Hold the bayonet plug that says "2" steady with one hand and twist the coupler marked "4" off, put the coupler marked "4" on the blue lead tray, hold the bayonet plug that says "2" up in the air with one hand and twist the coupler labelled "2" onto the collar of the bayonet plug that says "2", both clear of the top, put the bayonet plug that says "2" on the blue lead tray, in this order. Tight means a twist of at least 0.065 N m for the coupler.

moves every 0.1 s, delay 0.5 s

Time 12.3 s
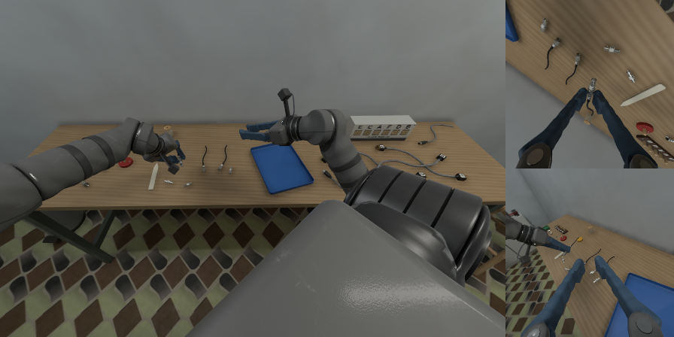C549 R489606381423544546556511582022e585630305 L428639385506584553419535453013e402560273

R477504494488499505500e480506508 L517483494500478486500
R477504494489499505500 L517483495500479486500
R476505494489499505500 L517483495500479486500
R475506495489499505500 L517484495500479486500
R474506495490498504500 L517484495500478486500
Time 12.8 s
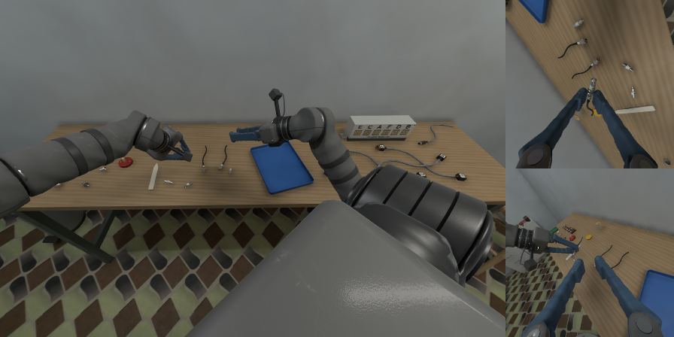C549 R481608379419545538553528580022e579631309 L435632383505583556444549433013e400556272

R474507496490499504500 L517484495500479486500
R474507497491499504500 L515486495500480487500
R476507498492499504500 L514488496500483489500
R478507500 L511490497500486491500
R482507501496500502500
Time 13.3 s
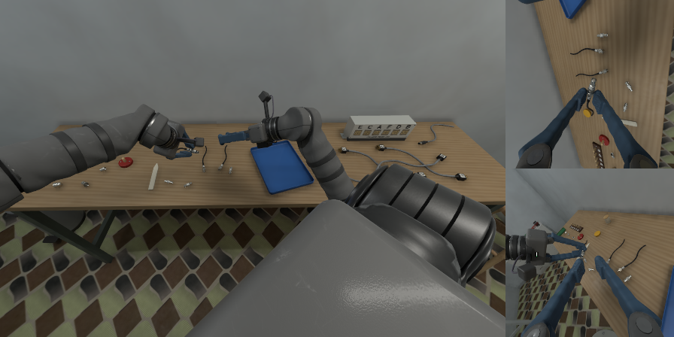C549 R472610377416545530550543575022e571634312 L442625381505582557476557421013e400553272

R485506501498500501500
R490504501
hold
hold
hold
